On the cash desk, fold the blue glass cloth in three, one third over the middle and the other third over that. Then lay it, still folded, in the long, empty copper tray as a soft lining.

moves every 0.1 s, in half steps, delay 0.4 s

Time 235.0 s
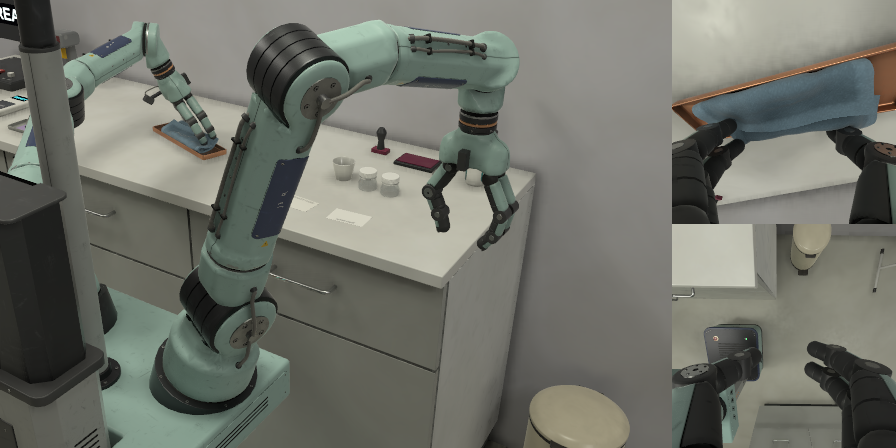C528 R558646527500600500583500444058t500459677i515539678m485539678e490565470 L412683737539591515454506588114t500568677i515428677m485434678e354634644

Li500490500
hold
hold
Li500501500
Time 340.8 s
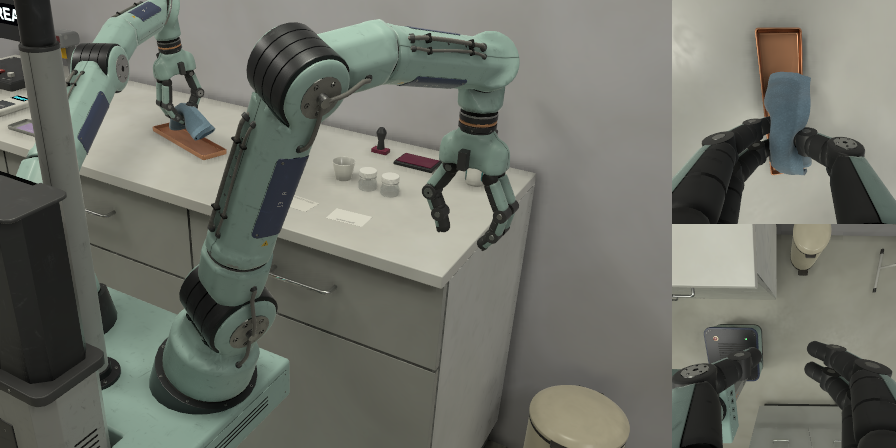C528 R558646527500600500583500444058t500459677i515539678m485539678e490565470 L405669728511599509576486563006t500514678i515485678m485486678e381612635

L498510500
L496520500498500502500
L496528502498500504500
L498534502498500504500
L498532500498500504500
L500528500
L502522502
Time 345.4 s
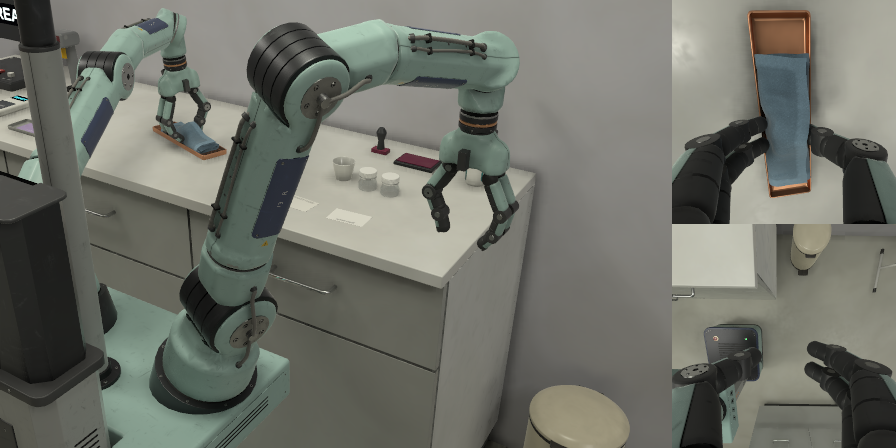C528 R558646527500600500583500444058t500459677i515539678m485539678e490565470 L406681730508599507576489564041t500533677i515469678m485469678e383617638

Lt500501500i500498500m500499500
L500498502t500505500i500495500m500495500
L500498500t500501500i500499500m500499500
L500498500500500498500t500504500i500496500m500496500
L500496500t500501500i500499500m500499500
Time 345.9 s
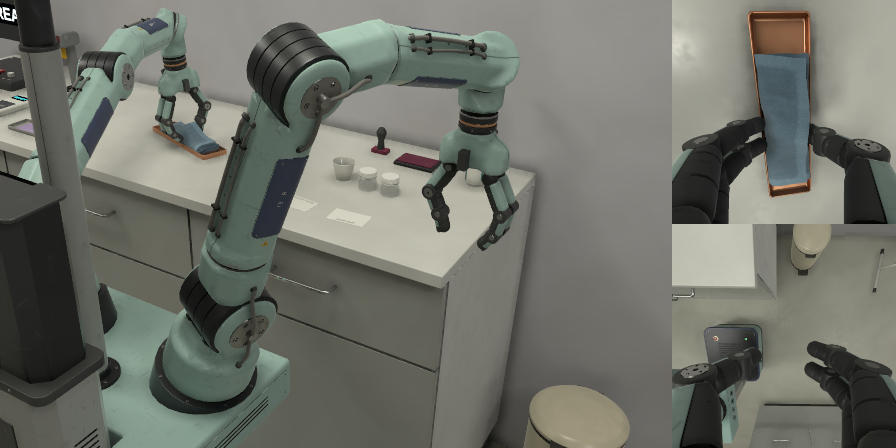C528 R558646527500600500583500444058t500459677i515539678m485539678e490565470 L406681730508599507576489564047t500536677i515466678m485466678e383617638

Lt500505500i500495500m500495500
L500498500t500501500i500499500m500499500
L500496500t500504500i500496500m500496500
L500494500t500501500i500499500m500499500
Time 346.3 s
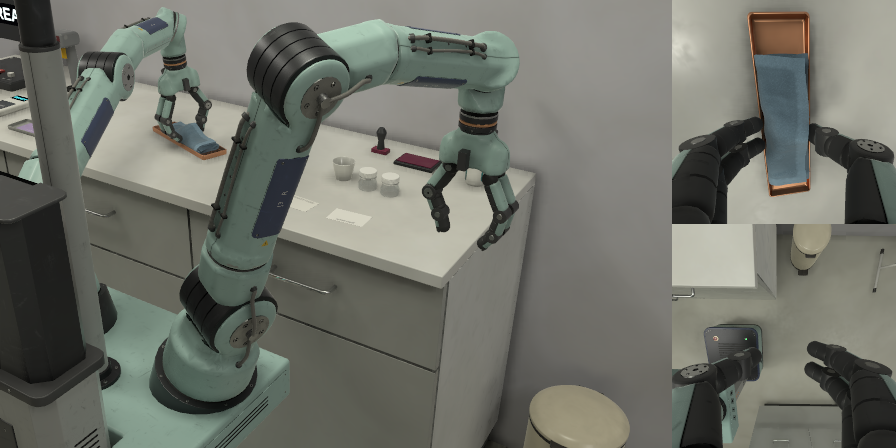C528 R558646527500600500583500444058t500459677i515539678m485539678e490565470 L406680730509599507576489564053t500539677i515463678m485463678e383617638

L498488500t500505500i500495500m500495500
L498478498502500498500t500501500i500498500m500498500
L496468498t500504500i500495500m500495500
L498464496502500496500t500506500i500494500m500494500
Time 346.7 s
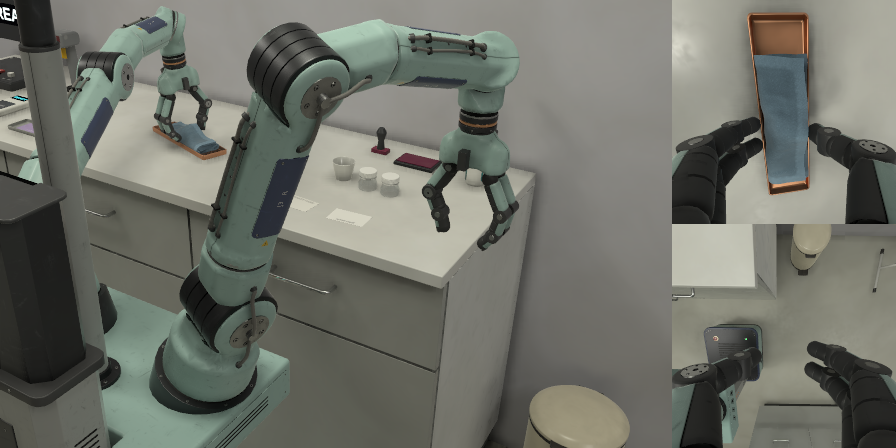C528 R558646527500600500583500444058t500459677i515539678m485539678e490565470 L406680730509599507576488564059t500542677i515460678m485460678e383617638

L498476498
L498484498
L498492500t500501500
L500496500
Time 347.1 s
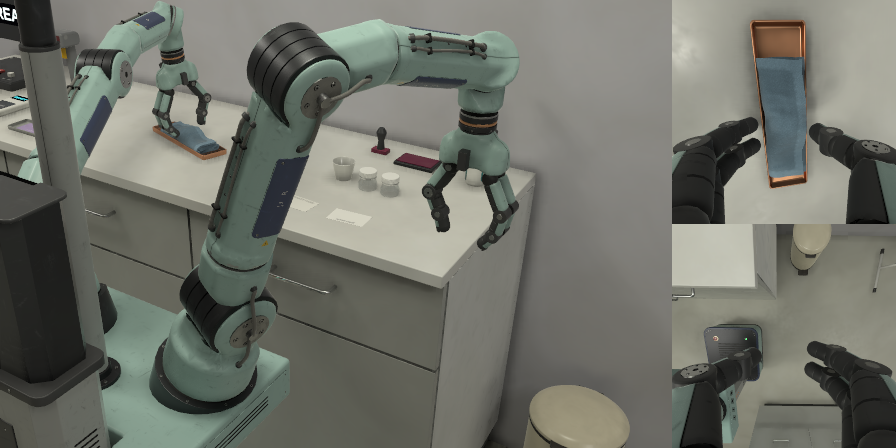C528 R558646527500600500583500444058t500459677i515539678m485539678e490565470 L405676730510599508576487564065t500545677i515457678m485457678e382615637

hold
hold
L494500496500500502500
L488502494498500506500
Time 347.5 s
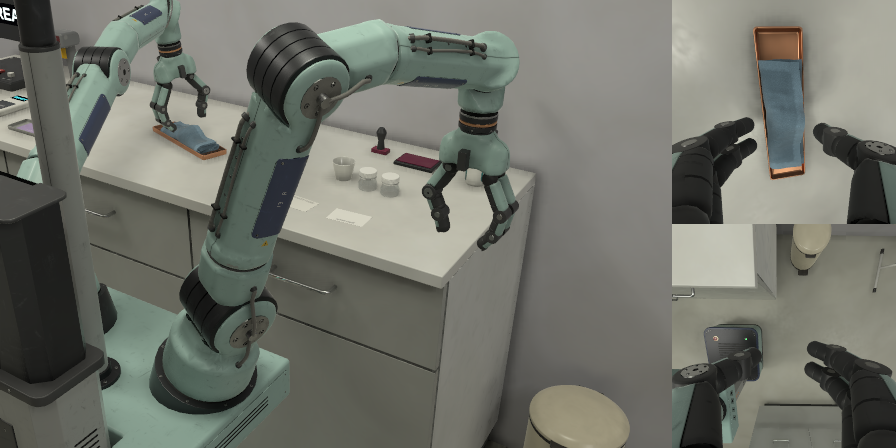C528 R558646527500600500583500444058t500459677i515539678m485539678e490565470 L405671729511599509576486563076t500550677i515452678m485452678e381614637

L476502488492500510500
L468506486488500514500
L472514488490500514500
L480522488492500510500
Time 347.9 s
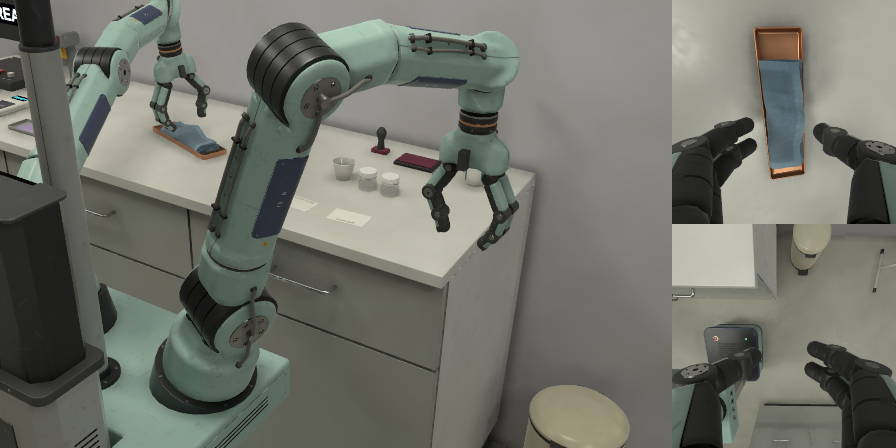C528 R558646527500600500583500444058t500459677i515539678m485539678e490565470 L405672729511599509576486563076t500550677i515452678m485451678e381614636

L490526492
L496530498
L500530500
L502526500
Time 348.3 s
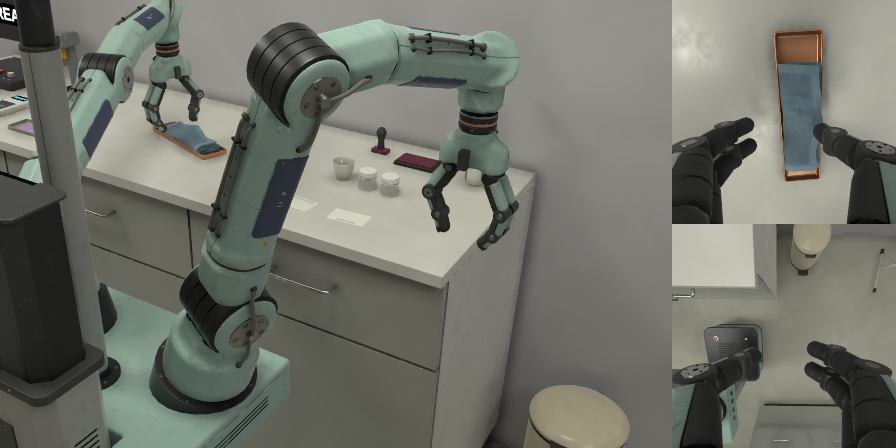C528 R558646527500600500583500444058t500459677i515539678m485539678e490565470 L399673727502600502577497564076t500550677i515451678m485451678e383618638

L500520500
L500514500
L500508500
L500498500
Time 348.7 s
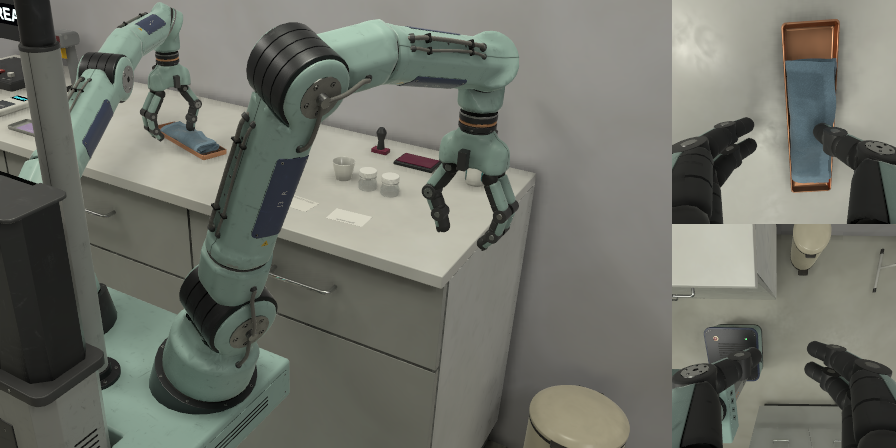C528 R558646527500600500583500444058t500459677i515539678m485539678e490565470 L398679726500600500577499564076t500550677i515451678m485451678e383618638

L498484498
L496470498
L494456494
L488448486
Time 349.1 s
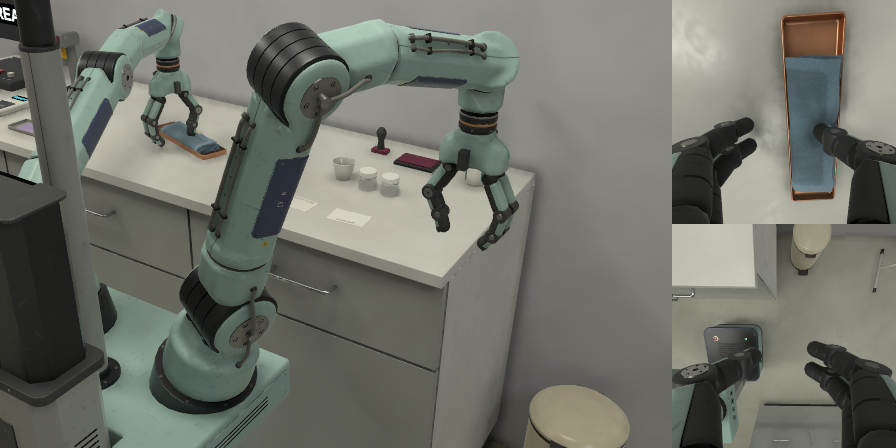C528 R558646527500600500583500444058t500459677i515539678m485539678e490565470 L398682726500600500577499564076t500550677i515451678m485451678e382617638

L476440474502500498500
L466436462504500496500
L460434456504500496500
L462440456502500496500e456426450
